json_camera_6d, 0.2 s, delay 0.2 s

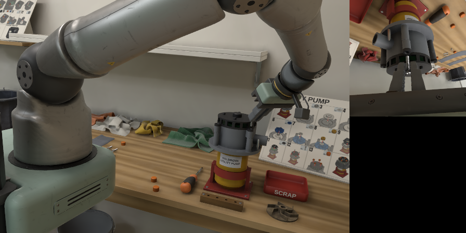R 224 0 823, -34 54 77, -91 3 -42, 10. Base. Camera 448, 7 -97 -25
{"arm": {"position": [0.224, 0.000, 0.823], "rotation": [0.248, 0.840, -0.482, -0.907, 0.027, -0.421], "gripper": 0.010}, "base": [0.000, 0.000, 0.000]}

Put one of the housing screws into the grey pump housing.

{"arm": {"position": [0.222, 0.013, 0.826], "rotation": [0.254, 0.837, -0.486, -0.907, 0.032, -0.419], "gripper": 0.000}, "base": [0.000, 0.000, 0.000]}
